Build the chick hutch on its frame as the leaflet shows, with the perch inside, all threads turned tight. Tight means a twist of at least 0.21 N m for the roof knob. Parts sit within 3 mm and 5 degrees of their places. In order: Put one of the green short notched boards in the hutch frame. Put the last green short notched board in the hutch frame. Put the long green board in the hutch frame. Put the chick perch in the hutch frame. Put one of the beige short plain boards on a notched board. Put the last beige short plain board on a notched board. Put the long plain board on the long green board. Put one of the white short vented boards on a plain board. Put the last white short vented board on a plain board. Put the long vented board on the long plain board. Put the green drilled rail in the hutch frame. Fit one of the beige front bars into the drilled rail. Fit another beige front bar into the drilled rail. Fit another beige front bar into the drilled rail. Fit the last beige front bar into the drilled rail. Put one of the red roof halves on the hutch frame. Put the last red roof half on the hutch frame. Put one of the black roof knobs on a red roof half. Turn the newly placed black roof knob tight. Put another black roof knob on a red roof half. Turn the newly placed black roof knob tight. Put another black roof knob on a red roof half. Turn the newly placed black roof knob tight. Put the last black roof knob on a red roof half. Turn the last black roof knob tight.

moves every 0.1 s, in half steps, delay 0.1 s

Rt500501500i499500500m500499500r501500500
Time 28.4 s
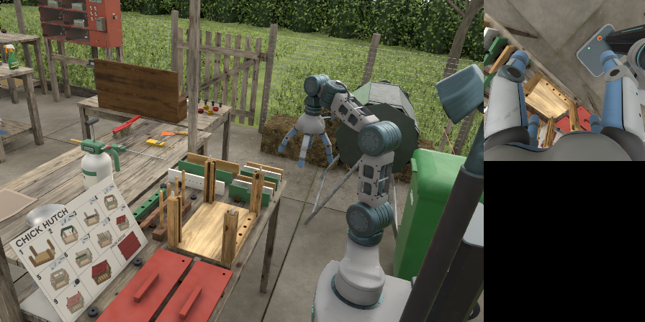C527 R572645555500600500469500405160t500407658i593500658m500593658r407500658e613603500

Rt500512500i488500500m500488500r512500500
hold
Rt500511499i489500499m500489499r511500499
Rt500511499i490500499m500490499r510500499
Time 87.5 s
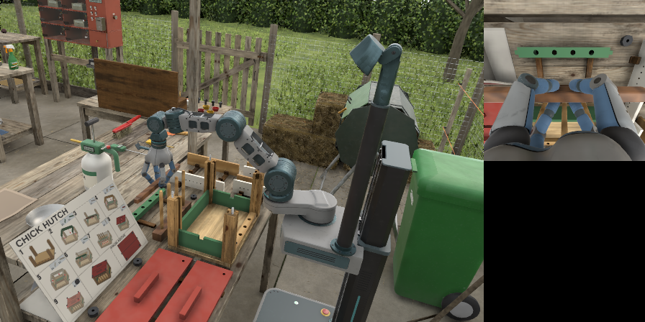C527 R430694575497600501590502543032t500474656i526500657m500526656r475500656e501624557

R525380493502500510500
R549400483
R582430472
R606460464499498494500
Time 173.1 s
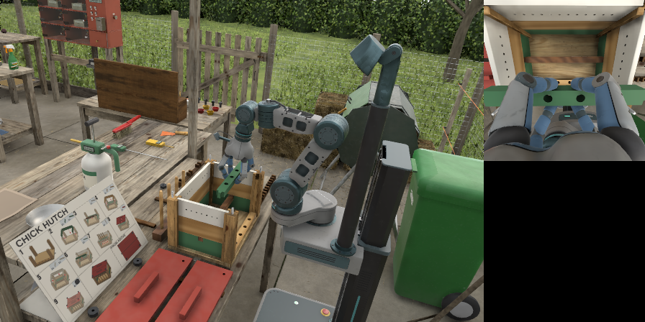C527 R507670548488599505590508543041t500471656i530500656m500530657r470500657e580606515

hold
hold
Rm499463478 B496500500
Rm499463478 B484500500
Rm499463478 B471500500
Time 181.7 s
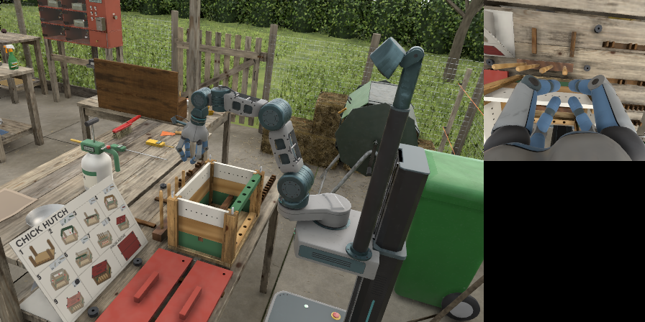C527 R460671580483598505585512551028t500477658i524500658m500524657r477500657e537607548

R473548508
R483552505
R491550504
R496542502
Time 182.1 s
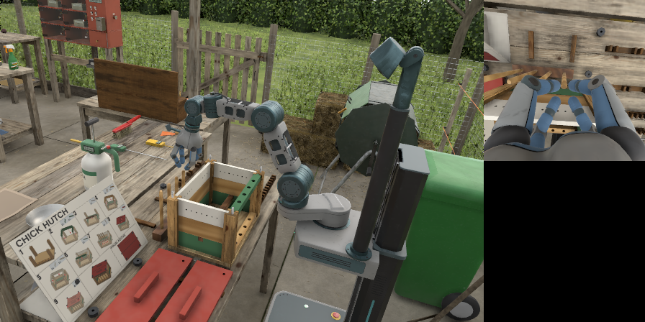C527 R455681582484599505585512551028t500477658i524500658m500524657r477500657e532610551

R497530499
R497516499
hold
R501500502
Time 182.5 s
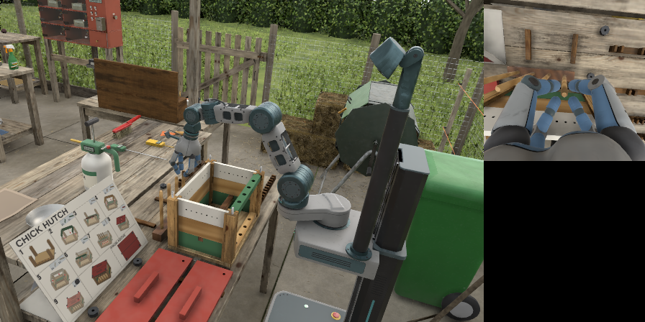C527 R454688582483598505585512551028t500477658i524500658m500524657r477500657e530611551

hold
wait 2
Rt500512500i488500500m500489500r511500500
hold
Rt500504500i494500500m500494500r506500500
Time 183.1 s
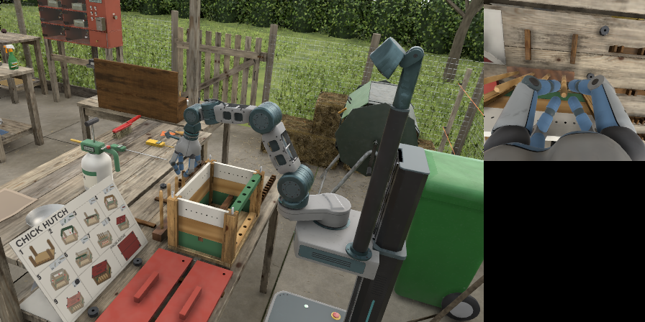C527 R454688582483598505585512551024t500479658i522500658m500522657r478500657e530611551

Rt500507496i489500494m500489495r511500495
Rt500515491i477500486m500477486r523500486
Rt500523485i467500476m500467476r533500476
R500492500t500523484i466500474m500465474r535500474
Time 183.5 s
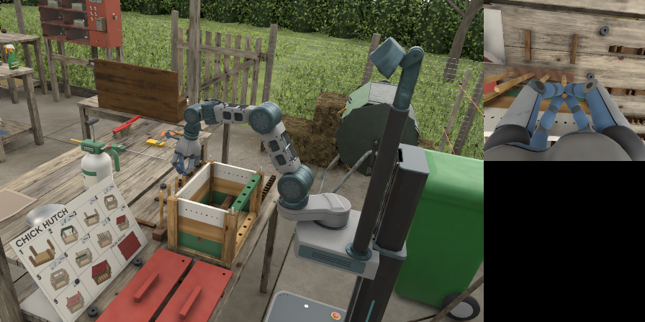C527 R454688582483598505585512551009t500487657i514500657m500514657r486500657e530611551

R500478500i466500474
R500464500
R500452500
R500454500
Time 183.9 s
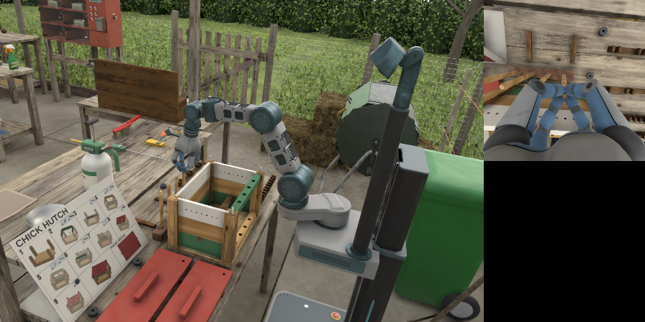C527 R454683582483598505585512551007t500488656i513500656m500514656r487500656e531611551

R500466500
R500480500
hold
hold
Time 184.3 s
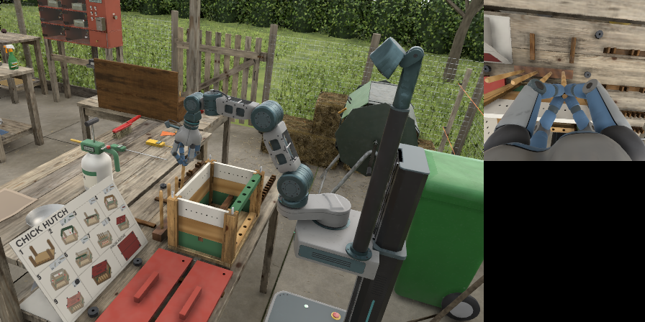C527 R454676582483598505585512551007t500488656i513500656m500514656r487500656e532610551

hold
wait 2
R504478500
R508452499
R512422497t500522487m500465474r534500474
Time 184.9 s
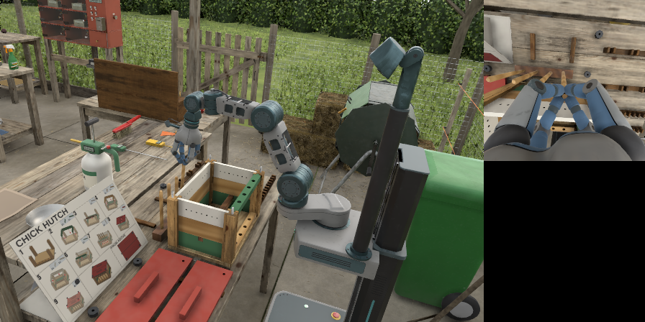C527 R454674582483598505585512551007t500488656i513500656m500514656r487500656e532610551

R514404496
R514404496500500500500
R515414500502500504500
R520418500502500505500
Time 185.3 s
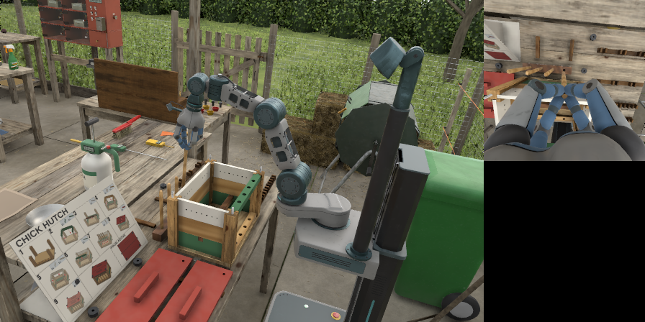C527 R457655581483598505585512551007t500488656i513500656m500514656r487500656e534608556

R526408490504500509500
R537400486505500511500
R560410482
R582430479499500498500
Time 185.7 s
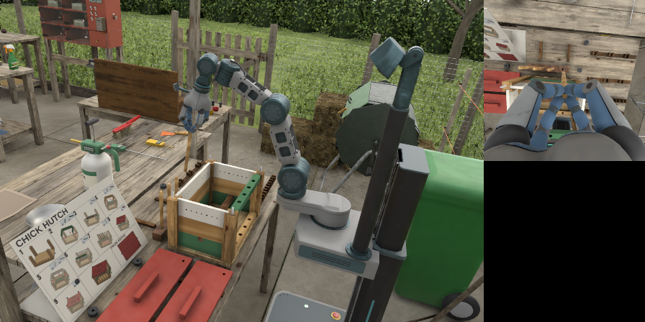C527 R463635580476597509584516552007t500488656i513500656m500514656r487500656e540605560

R600458473499500494500
R609484469498500490500e590480482
R615496468498500490500e597488483
R617500472499500492500
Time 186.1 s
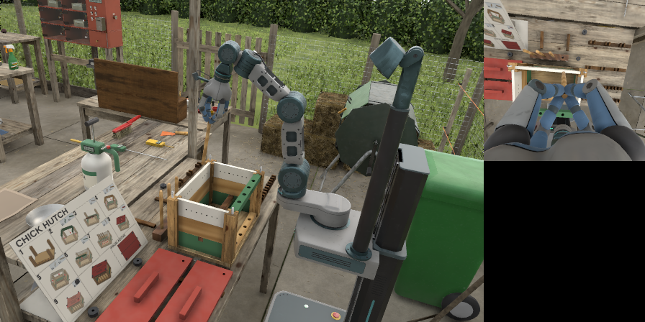C527 R483624574479597508585514552007t500488656i513500656m500514656r487500656e556601556

R615504469500500496500
R614508467
R611510470500500496500
R602514474499500492500e578524487
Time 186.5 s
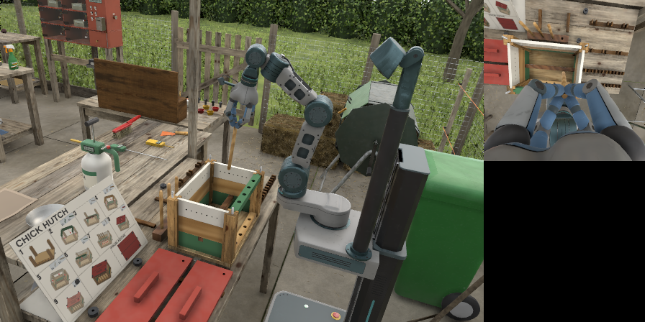C527 R508625568481598509585512552007t500488656i513500656m500514656r487500656e579602550

R576516479495500489500
R549516487493500485500
R523512492t500521486m500465473r535499473
hold
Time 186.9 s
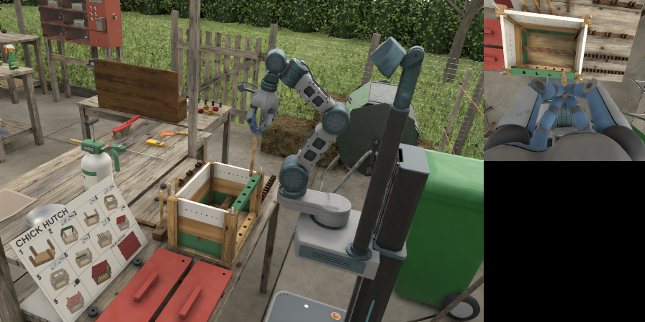C527 R526628563487599506585508552007t500488656i513500656m500514656r487500656e591606548

hold
hold
hold
hold
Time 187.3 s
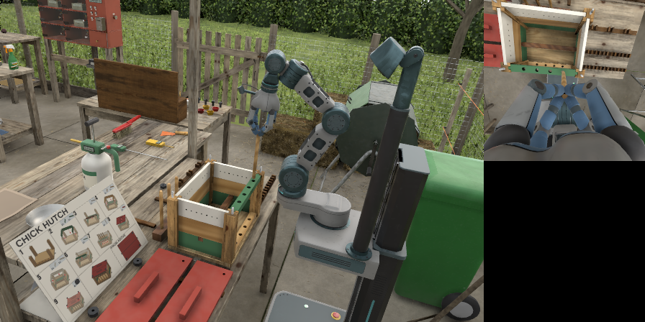C527 R526629563489599506585507551007t500488656i513500656m500514656r487500656e591606548

hold
hold
R500504500
R499508498498500501500
R499510498
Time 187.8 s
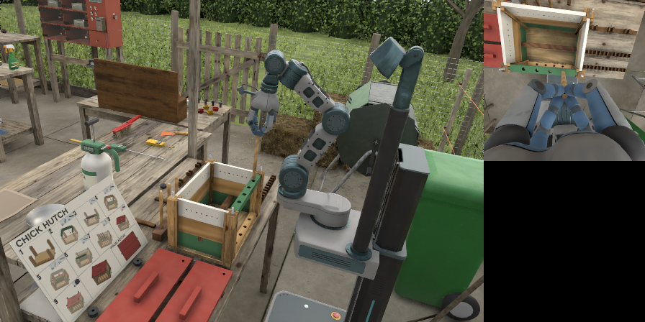C527 R526629563489599506585507551007t500488656i513500656m500514656r487500656e591606548

R500510500
R500512500
R500512500
R500510500
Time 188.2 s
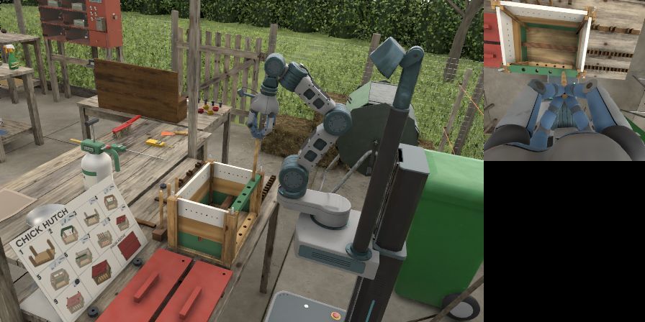C527 R526632563488599505585507551007t500488656i513500656m500514656r487500656e593607548

hold
hold
R500520500
R500542500
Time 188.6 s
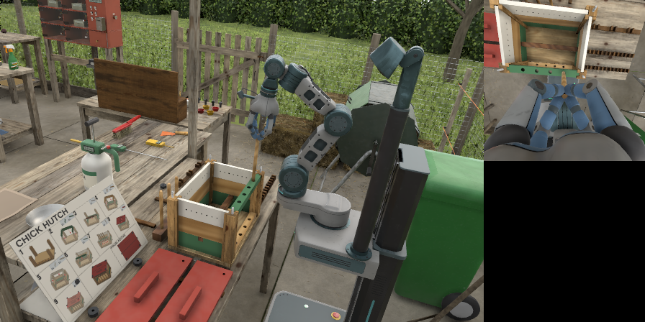C527 R526633563488599505585507551007t500488656i513500656m500514656r487500656e593607548

R502560499
R502572499t500520487i467499475m499464472
R500578500e525518487
R500576500e519516478
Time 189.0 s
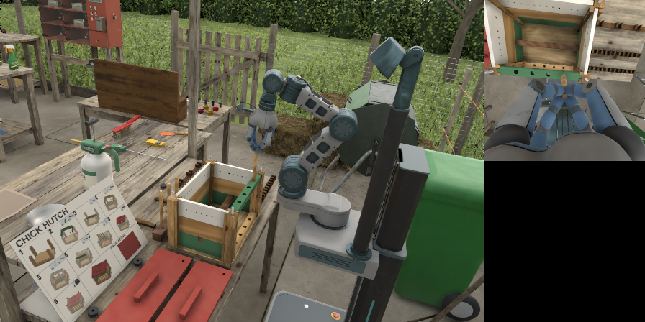C527 R526648562489599505585507552007t500488656i513500656m500514656r487500656e598610546

R501562502e506512464
R500546500e494508448
R500540500e479504428
R500538500e463502403
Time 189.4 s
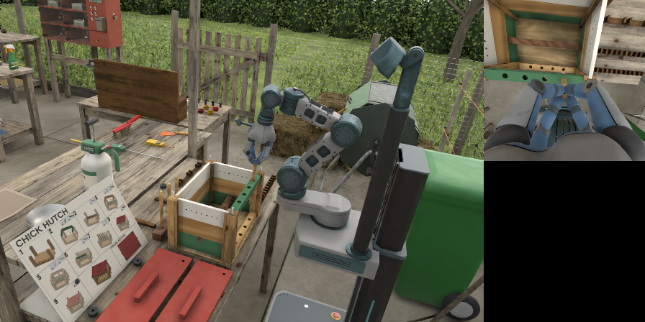C527 R526660563489599505585507552007t500488656i513500656m500514656r487500656e599613538

R499542498e454496391
R499548498e468492418
R503548501e489494457
R506544504
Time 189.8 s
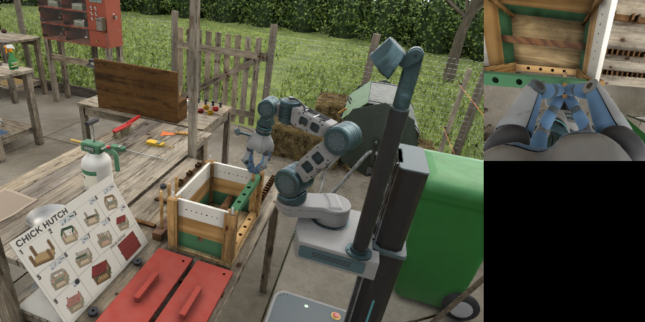C527 R526670562489599505585507552007t500487656i513500656m500514656r487500656e591612518

R503536501
R500528500t500520488i467499475m499464472r535499472
R500520500
R500512500
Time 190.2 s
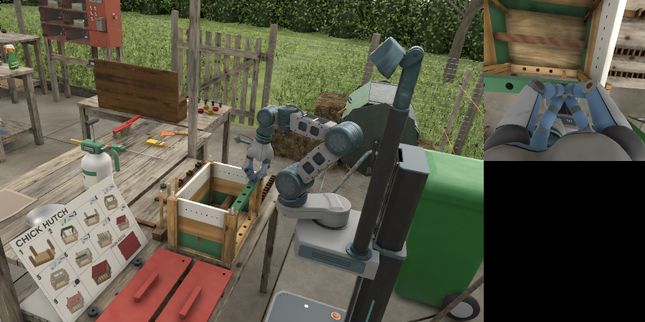C527 R527678563489599505585507551007t500488656i513500656m500514656r487500656e592612516

hold
hold
hold
Rt500511494i480499488m500478486r521499487
Rt500501499i498500499m500498499r502500499
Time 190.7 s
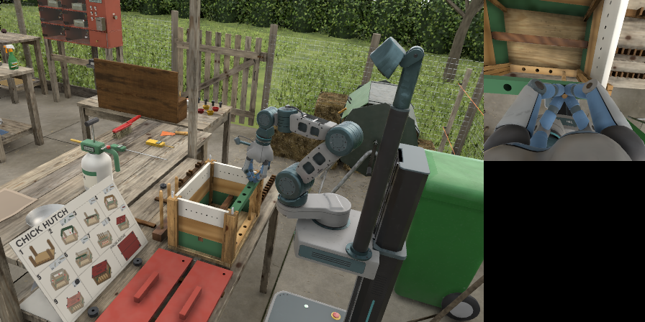C527 R527679563489599505585507551007t500487656i513500656m500514656r487500656e592612516

Rt500498500i502500500m500502500r498500500
R500500500t500496500i504500500m500504500r496500500
Rt500492500i508500500m500508500r492500500
Rt500491500i509500500m500509500r491500500
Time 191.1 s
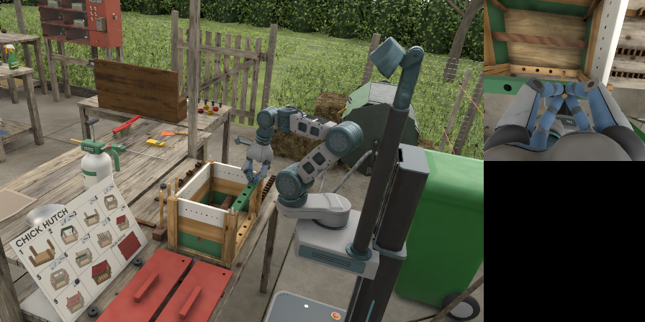C527 R526679563489599505585507551014t500484656i517500657m500517656r483500656e592612516

Rt500494501i506500501m500507501r492500501
Rm500503501r496500501
hold
R500498500
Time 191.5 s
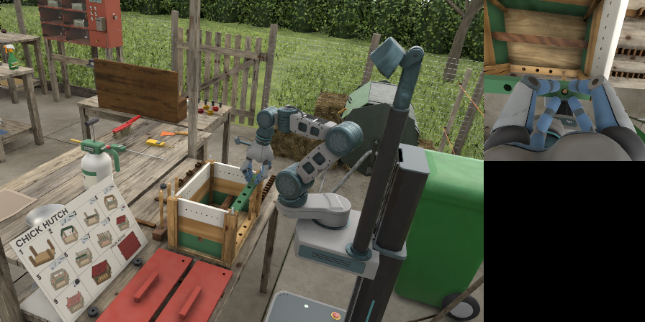C527 R527679563489599505585507551029t500476657i524500658m500524657r476500657e592612516

R500492500r499500501
R501486502
R501488502r501500500
R500494500r501500500
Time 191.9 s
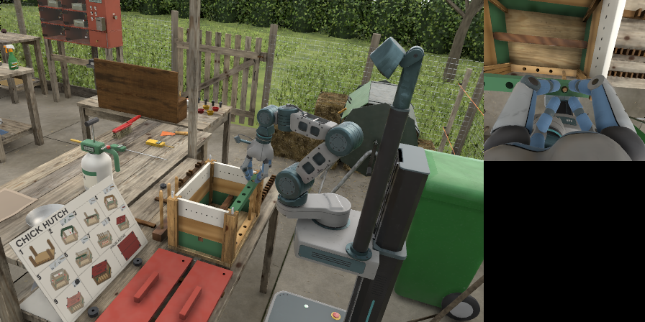C527 R527677563488599505585507551029t500476657i524500658m500524657r475500658e592612516

hold
hold
hold
R486484502
R464470503
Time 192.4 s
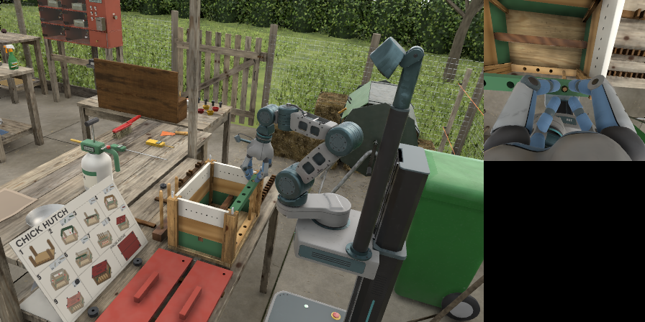C527 R527676563489599505585507551029t500476657i524500658m500524657r476500658e592612516

R430476505500498500500
R402490506499496503500
R387498507499496503500
R382498506500494504500
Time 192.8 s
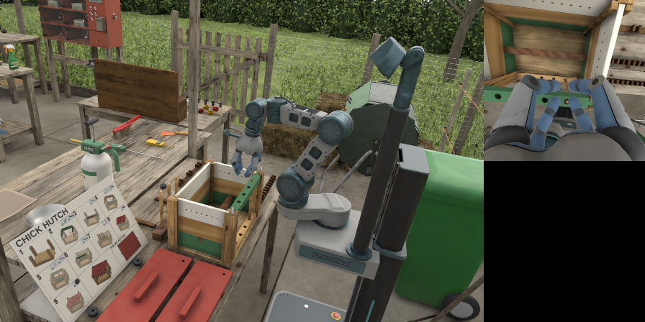C527 R513672563488599504585508553029t500476657i524500658m500524657r476500658e583605525

R381496507
R381496507500496504500
R379496508500496504500
R381496507500494504500
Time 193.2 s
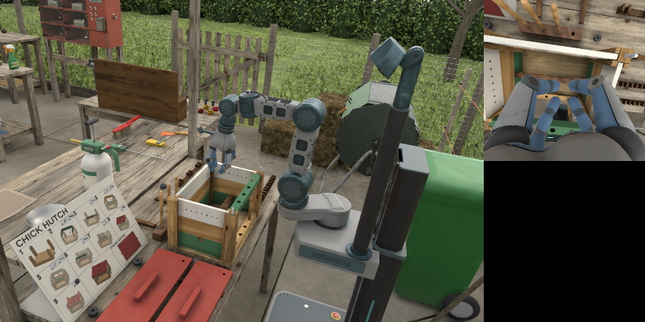C527 R487671565487599504583509555029t500476657i524500658m500524657r476500658e562600536

R387498507
R398498508500496504500
R423498508
R450498505
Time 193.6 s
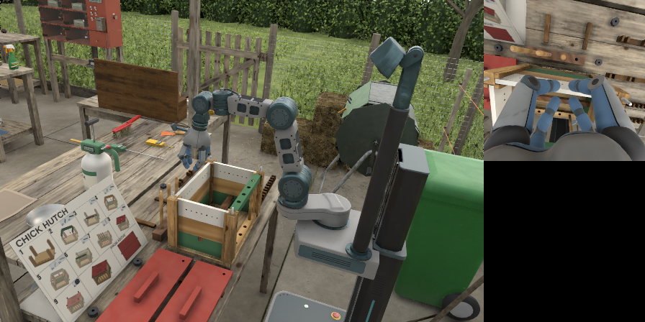C527 R463670566486599503581510558029t500476657i524500658m500524657r476500658e541604544

R477498502
R494498501499498503500
hold
hold
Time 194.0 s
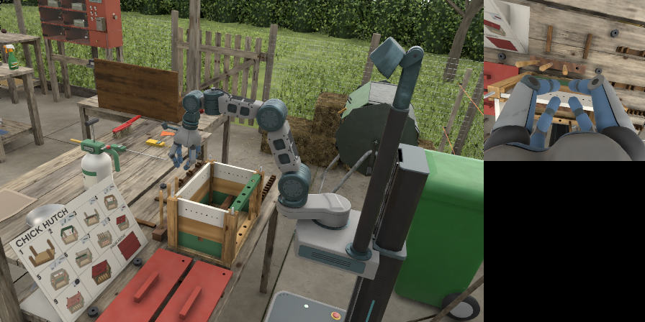C527 R456670566485599503580511559029t500476657i524500658m500524657r476500658e536607546

hold
R488512503
R476524506
R470538507
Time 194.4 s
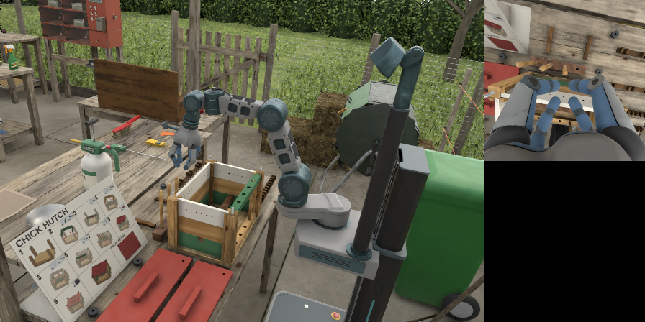C527 R455671567484599502580511559029t500476657i524500658m500524657r476500658e535607547

R474546505
R482552504
R490552502
R496542502
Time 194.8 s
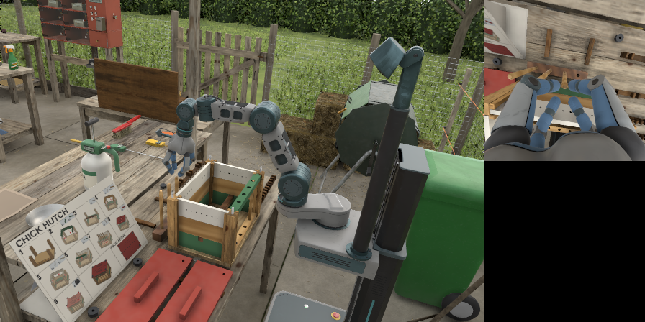C527 R450681568485599502580511559029t500476657i524500658m500524657r476500658e529610548

R498528501
R500516500
hold
hold
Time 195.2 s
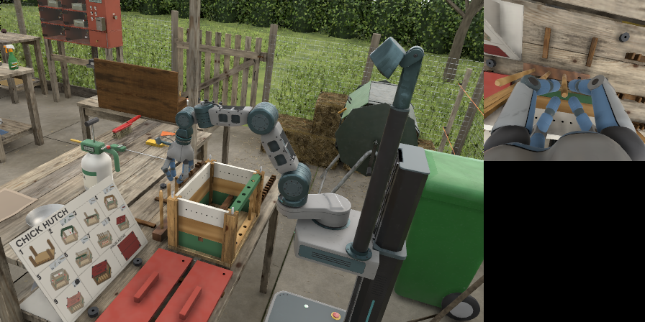C527 R449688568484599502580511559029t500476657i524500658m500524657r476500658e528611548

hold
Rt500511500i488500500m500488500r512500500
hold
Rt500504500i496500499m500496499r504500499
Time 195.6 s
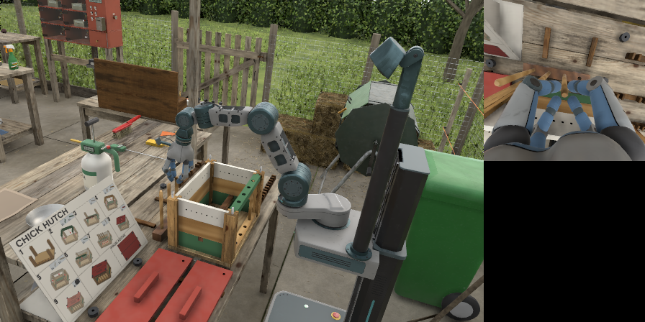C527 R449688568484599502580511559018t500482658i519500658m500519658r481500658e528611548

Rt500507496i488500494m500489494r512500494
Rt500516490i475500484m500475484r525500484
Rt500524485i464500474m500465475r536500474
R500492500i464500473m500465474r535500473
